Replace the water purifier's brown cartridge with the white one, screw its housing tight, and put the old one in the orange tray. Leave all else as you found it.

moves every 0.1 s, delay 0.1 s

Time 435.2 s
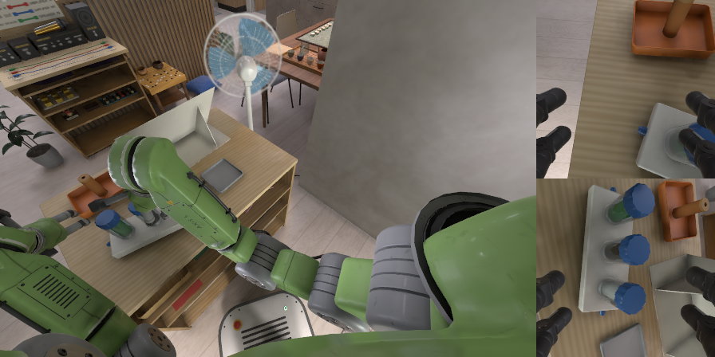C555 R427612309449582524448448567099t518442646i518557647m482558647r482443647e501621274 L363634295452578541564499577098t518557647i518443647m482443647r482557647e446625230

L495479501498500498500
L493471502497500497500
L491467503496500496500e472481520
L490466503496500495500e468482522
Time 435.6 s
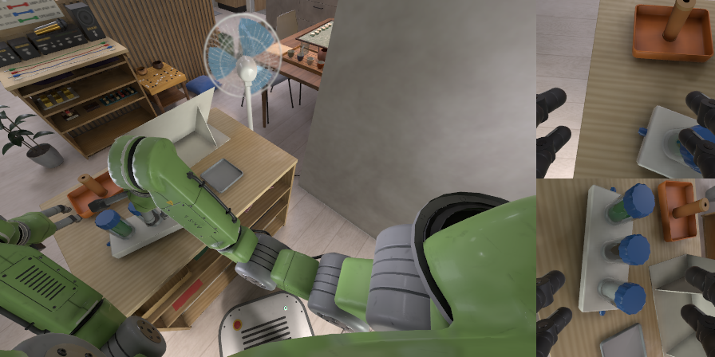C555 R427612309449582524448448567099t518442646i518557647m482558647r482443647e501621274 L360625296455581538564500577098t518557647i518443647m482443647r482557647e437618237

L491467504497500496500e469482521
L493474503498500497500e476484515
L496481501498500498500
L499489499
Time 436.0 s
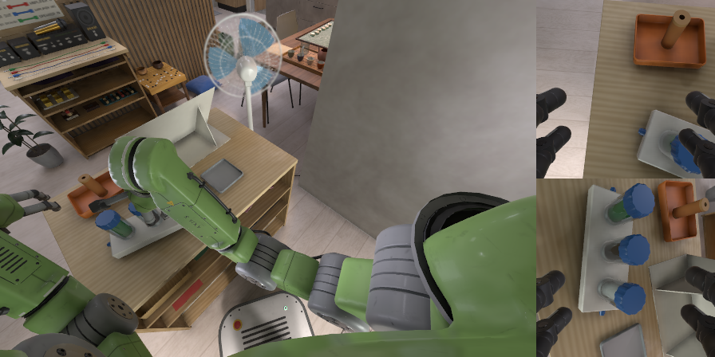C555 R427612309449582524448448567099t518442646i518557647m482558647r482443647e502622273 L356613297460585534564499576099t518557647i518443647m482443647r482557647e427612243

hold
L502499499500500500500
hold
hold
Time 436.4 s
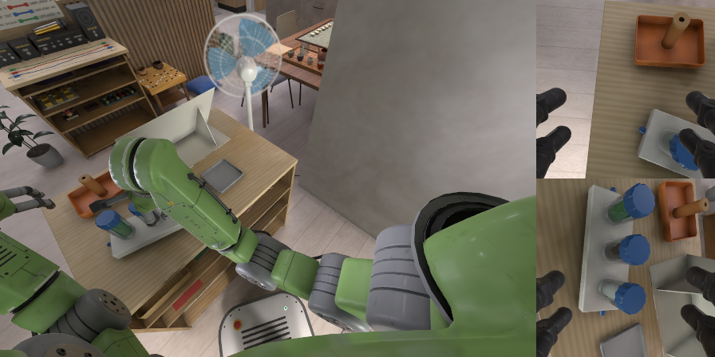C555 R427612309449582524448448567099t518442646i518557647m482558647r482443647e501622274 L356612297461586534564500576099t518557647i518443647m482443647r482557647e427611244

L501499500
hold
hold
hold
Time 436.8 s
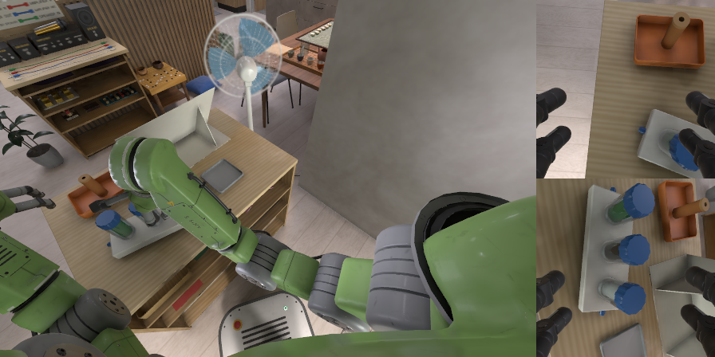C555 R427612309449582524448448567099t518442646i518557647m482558647r482443647e501622274 L356612297461586534564500576099t518557647i518443647m482443647r482557647e427611244

hold
hold
hold
hold
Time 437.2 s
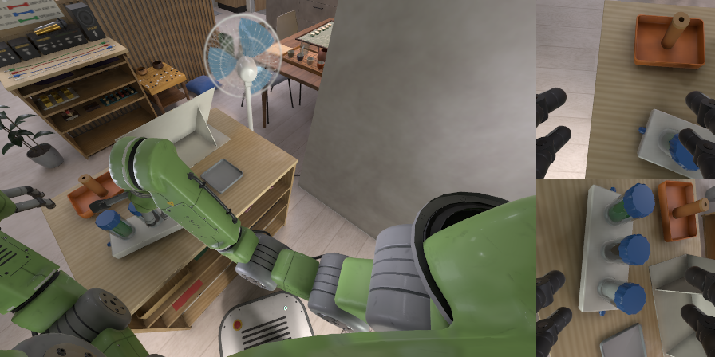C555 R427612309449582524448448567099t518442646i518557647m482558647r482443647e501622274 L356612297461586534564500576099t518557647i518443647m482443647r482557647e427611244

hold
hold
hold
hold
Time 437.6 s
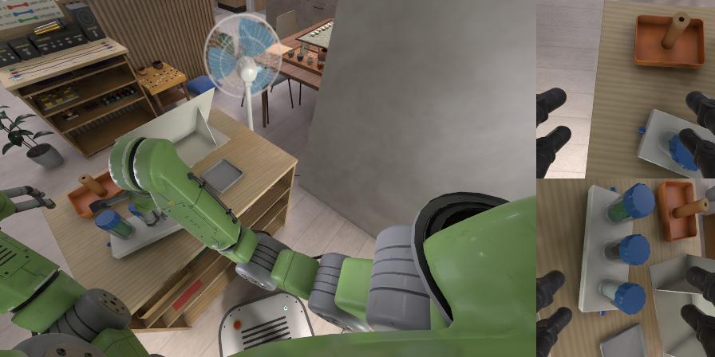C555 R427612309449582524448448567099t518442646i518557647m482558647r482443647e501622274 L356612297461586534564500576099t518557647i518443647m482443647r482557647e427611244

done
